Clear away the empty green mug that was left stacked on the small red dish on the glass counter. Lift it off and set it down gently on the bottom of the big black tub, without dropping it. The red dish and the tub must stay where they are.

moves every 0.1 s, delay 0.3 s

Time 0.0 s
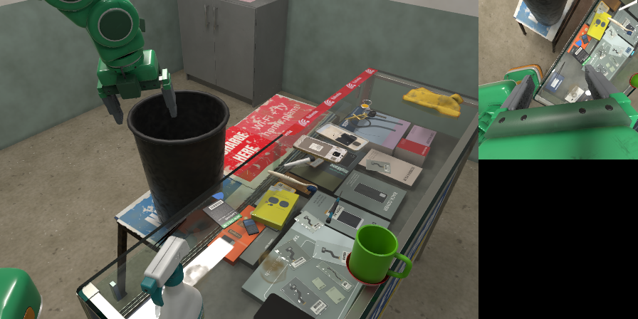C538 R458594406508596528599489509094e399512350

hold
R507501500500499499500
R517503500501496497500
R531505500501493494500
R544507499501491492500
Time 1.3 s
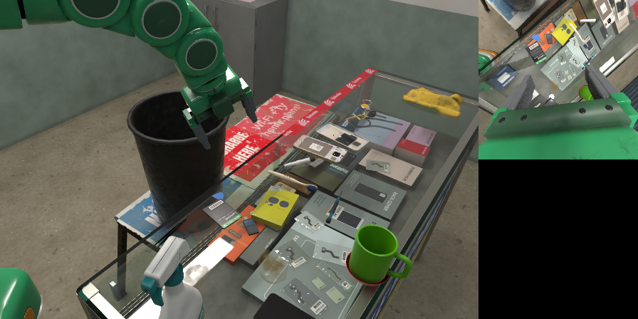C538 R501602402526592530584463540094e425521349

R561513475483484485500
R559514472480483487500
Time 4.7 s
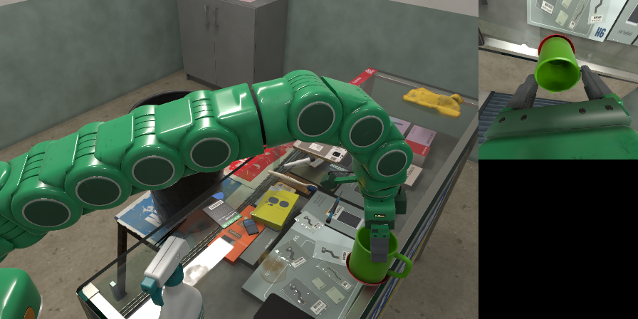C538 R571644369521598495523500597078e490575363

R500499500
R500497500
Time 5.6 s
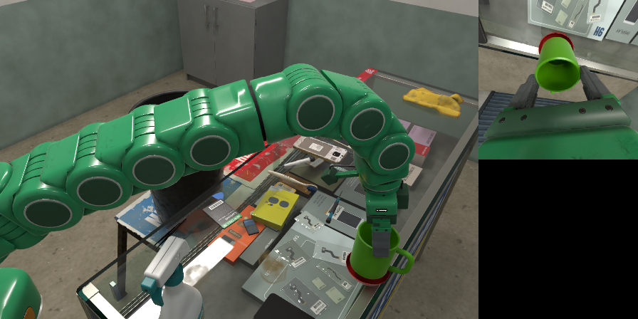C538 R571639369521598495523500597078e489573363

R470476534500506500500
R467480542500507501500
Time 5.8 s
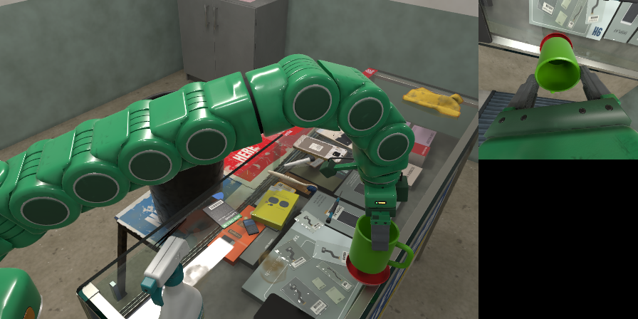C538 R569634371521598495524500597078e486568364

R465484547499507501500
R465488549499506500500
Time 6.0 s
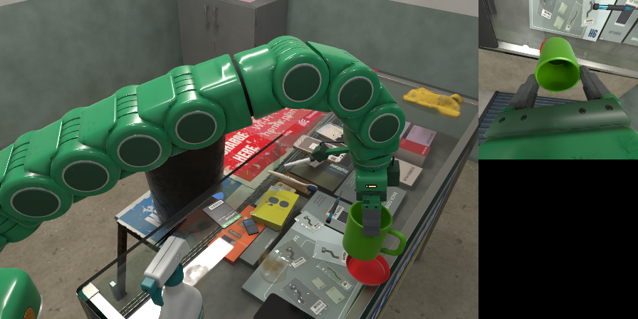C538 R563628376522597494528499596078e481561368

R465491550500505500500
R465493549501505501500
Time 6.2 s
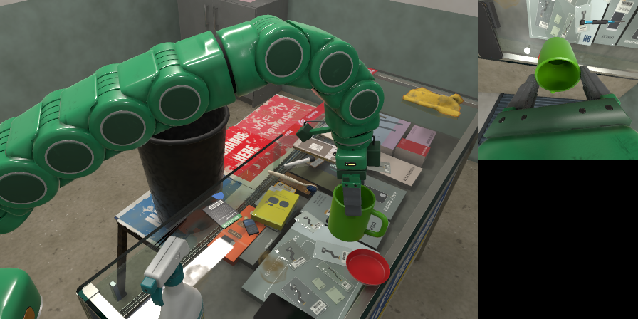C538 R556624386521598493533500594078e475557374

R465495550500505501500
R465496549500505501500
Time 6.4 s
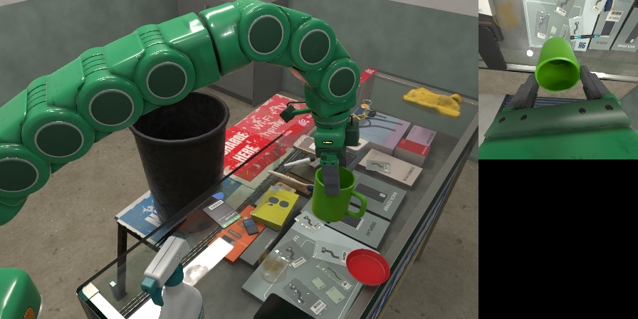C538 R548622397521597491537500593078e469553381

R463496550500505501500
R463497548500504500500
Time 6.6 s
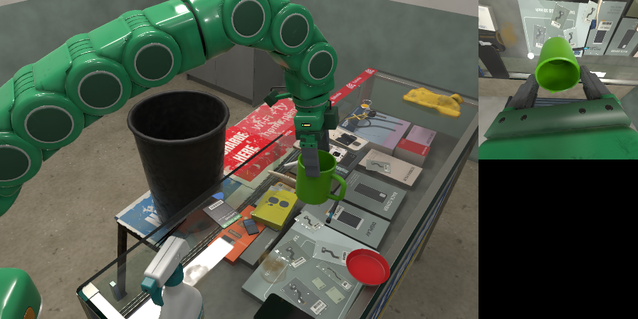C538 R542621405521597491540500592078e466552384

R462498548500504500500
R462498547500504501500
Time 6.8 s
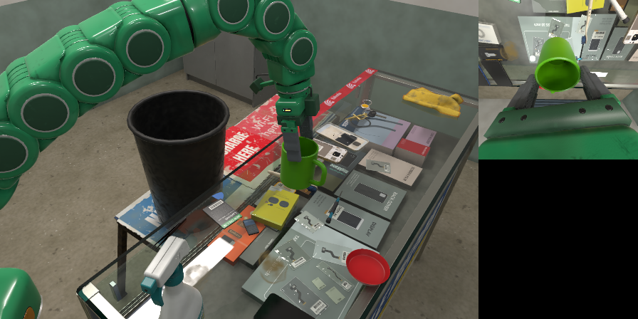C538 R532620418520598490544500590078e459550394

R462498545500504501500
R460498546500503500500
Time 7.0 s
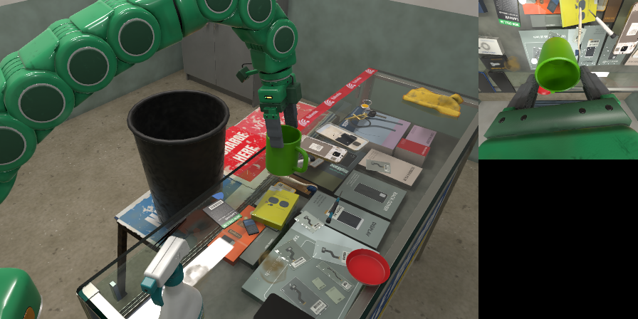C538 R524619429520597489547500588078e453549401

R459498545501503500500
R459499544501503500500
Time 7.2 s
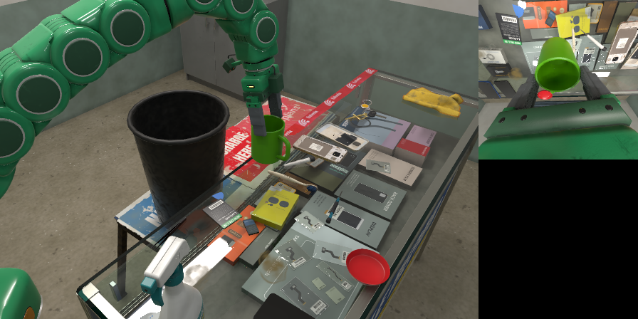C538 R516619439519598489549500587078e448549408

R458499544500503500500
R457500543500502500500
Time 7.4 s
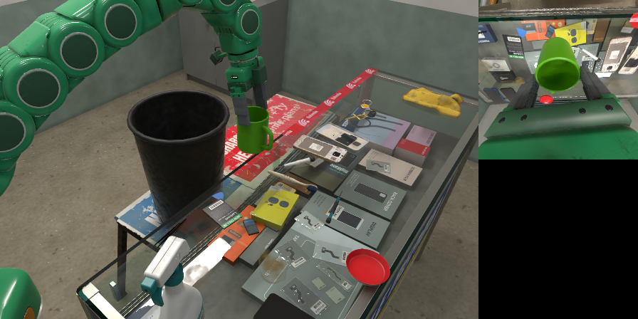C538 R507618450519598488551500586078e442550414

R456501540500502501500
R454501539
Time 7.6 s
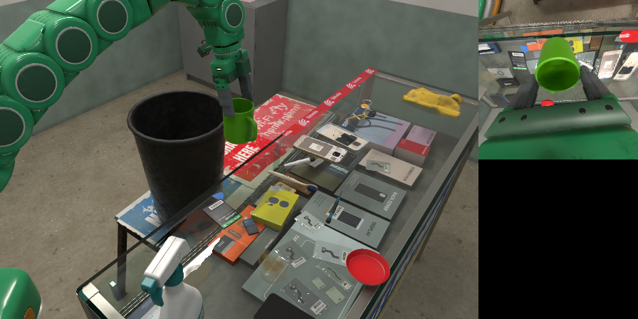C538 R500618457519598489553500585078e440550417

R452501537500501500500
R452501535
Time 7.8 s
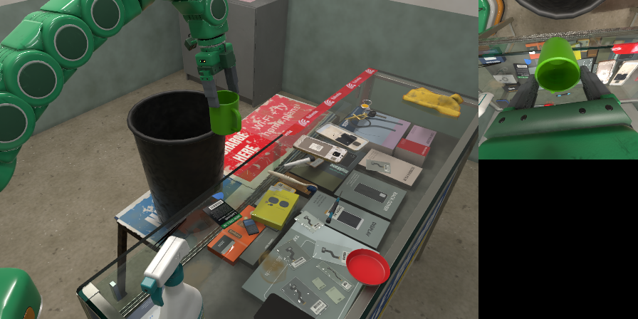C538 R488618468519598488555500584078e431552426

R454501530
R460501522
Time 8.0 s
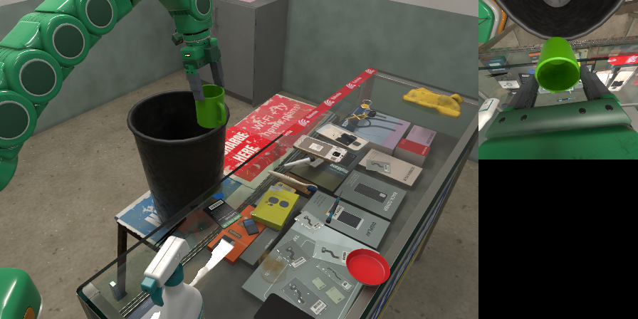C538 R478618477518598488556500583078e425553431

R469500514
R476500509
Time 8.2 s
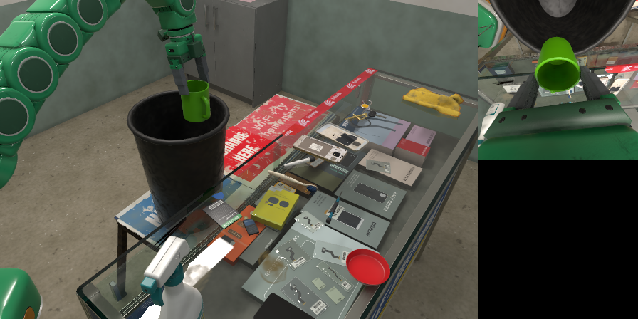C538 R470619483519597487556500583078e422554434

R486500504
R495500501
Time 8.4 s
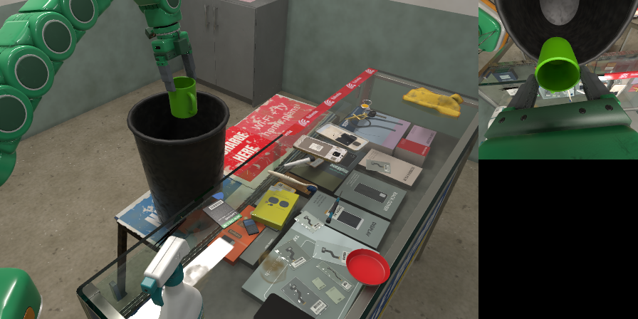C538 R461619488518597487556500583078e417554437

hold
hold
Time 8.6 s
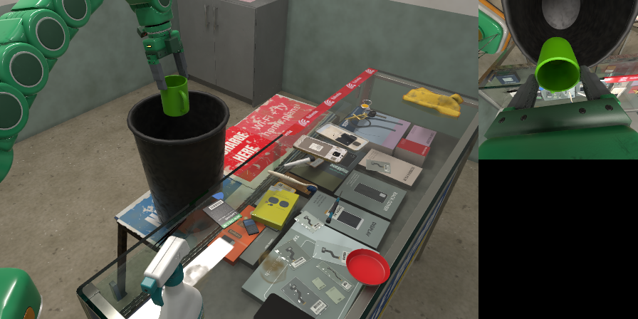C538 R455619490518598488556500583078e413553438

R501509502
R501519505500501500500
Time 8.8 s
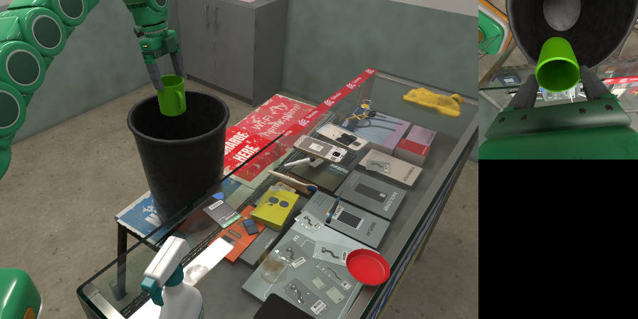C538 R454619490518598488556500583078e412553438

R500530508500505500500
R500538509501510500500
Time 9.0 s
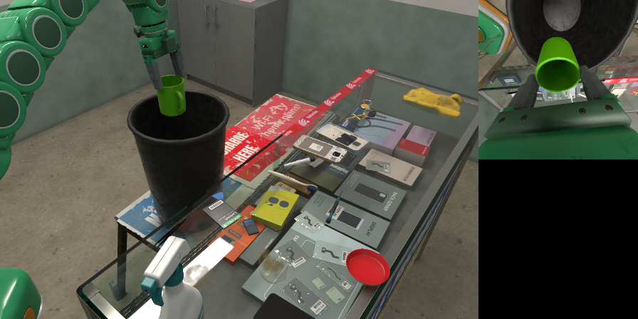C538 R454619490518598488556500583078e412553438

R500545509501516501500
R500550509501522501500
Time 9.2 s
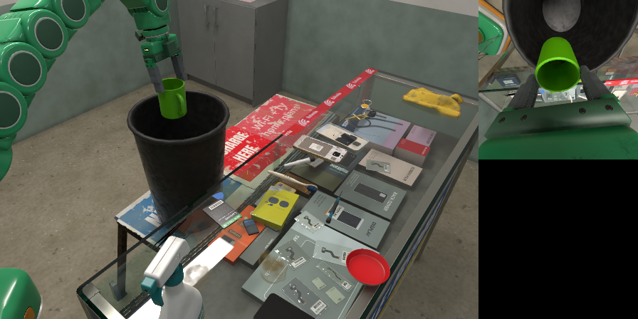C538 R454625492518598487557500582078e413558441

R500554508501526500500
R500554506502529500500
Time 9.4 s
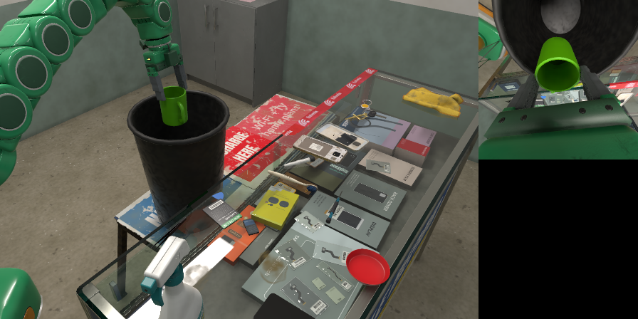C538 R454632494517598486562500578078e414560442

R500554503502531500500
R501555501502532501500
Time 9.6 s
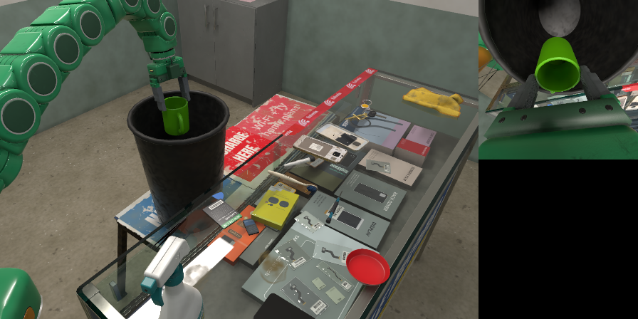C538 R454643496513598484574500567078e417567446

R502554501502531500500
R504552500502530500500
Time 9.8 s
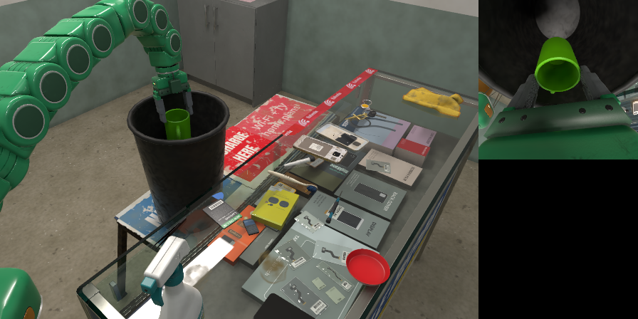C538 R454655497510598483587500549078e419575449

R504553499502528500500
R504554499502524499500
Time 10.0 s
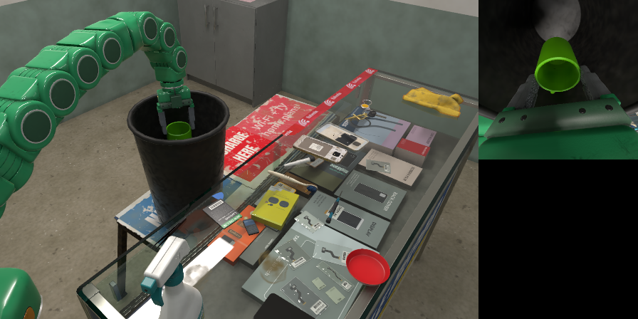C538 R455667498505598482596500527078e423582452

R502553499501518499500
R501553499501512499500
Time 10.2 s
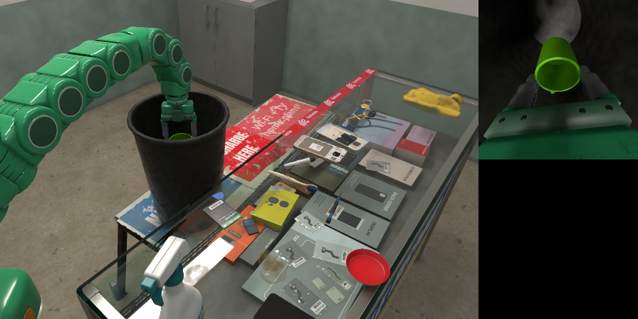C538 R456682497499598482600500499078e428593454

R500555498501506500500
R499553498501502500500e501535507
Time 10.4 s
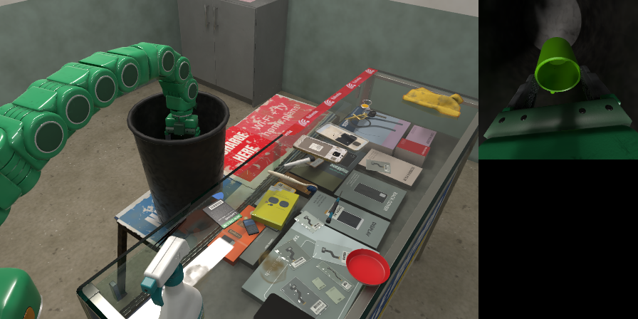C538 R456694498497599484598500482078e430601455

R499547499
R498542498
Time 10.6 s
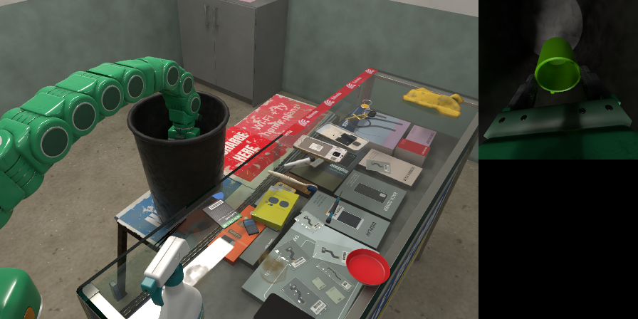C538 R457703498496599484597500476078e430605456

R499535498
R499528499
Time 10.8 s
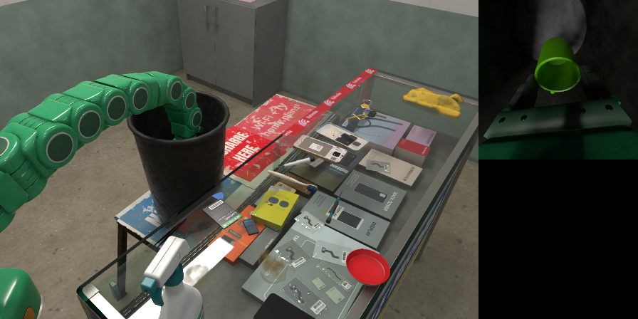C538 R456717497495599485597500474078e431617458

R499520499
R499513499
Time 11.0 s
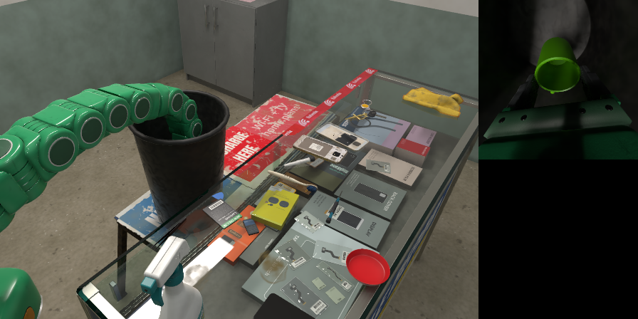C538 R456724497496599484597500474078e431620458

R499507500
R499502500
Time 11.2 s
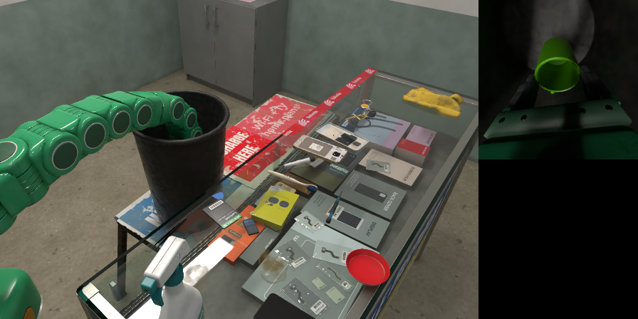C538 R456731497496599485597500474078e431625459

hold
hold
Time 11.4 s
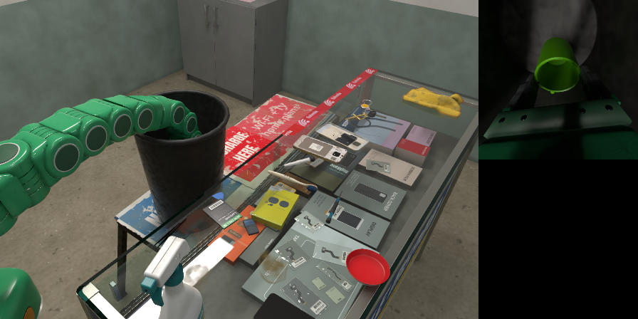C538 R456734497496599485597500474078e431628459

R500500500
R500502500
